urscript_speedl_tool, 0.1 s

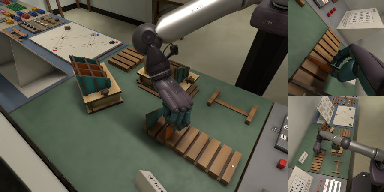R 72 414 322, -14 97 -18, 78 -1 -63, 12, tips 15 33 125, 24 60 126, 6 60 125, -10 40 66, -21 39 60. Base. Camera 1277, -2 69 72, 100 2 0

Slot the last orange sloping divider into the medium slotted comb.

speedl(in_tool([0.000, 0.000, 0.000, 0.00, 0.00, 0.00]), a=5)
rq_move(221)
set_thumb([0.000, 0.000, 0.000])
set_index([0.000, 0.000, 0.000])
set_middle([0.000, 0.000, 0.000])
set_ring([0.000, 0.000, 0.000])
set_little([0.000, 0.000, 0.000])
set_base([0.000, 0.000, 0.00])
